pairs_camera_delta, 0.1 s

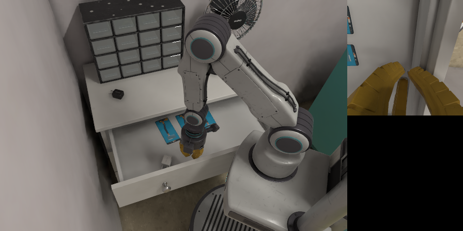R 69 148 984, -1 64 76, 63 59 -50, 8. Camera 959, 1 -65 -76

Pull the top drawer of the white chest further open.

position x=+2 y=+3 z=-3 rotation rx=-0.1 ry=+0.1 rz=-0.2 grip=+1
